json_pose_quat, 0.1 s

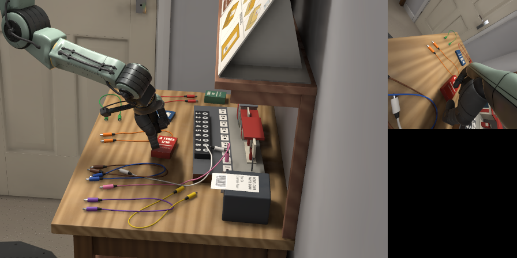R 516 -147 55, 35 -5 -93, 4 100 -3, 22, tips 22 28 129, 22 85 130, 8 53 90, -13 48 80. Camera 402 -1720 866, 12 89 -44, 99 -11 5
{"arm": {"position": [0.516, -0.147, 0.055], "rotation": [0.179, 0.017, 0.983, -0.021], "gripper": 0.022, "thumb": [0.022, 0.028, 0.129], "index": [0.022, 0.085, 0.130], "middle": [0.008, 0.053, 0.090], "ring": [-0.013, 0.048, 0.080]}}

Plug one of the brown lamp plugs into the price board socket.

{"arm": {"position": [0.472, -0.162, 0.058], "rotation": [0.039, -0.010, 0.999, -0.032], "thumb": [0.022, 0.027, 0.129], "middle": [0.007, 0.052, 0.089], "ring": [-0.013, 0.048, 0.079]}}
